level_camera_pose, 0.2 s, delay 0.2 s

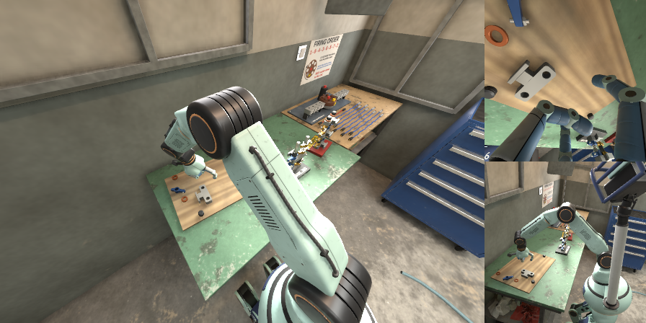R -185 613 482, 19 96 20, 62 -28 73, 75, tips 0 28 102, 47 27 147, -47 27 146. Base. Head -37 47. Camera 709, 0 73 69, 100 0 0
R454653371519596520562472573075t500500500i500500500m500500500 B500500500 E500500

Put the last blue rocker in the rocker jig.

R427660361508597521529478593075i500499500
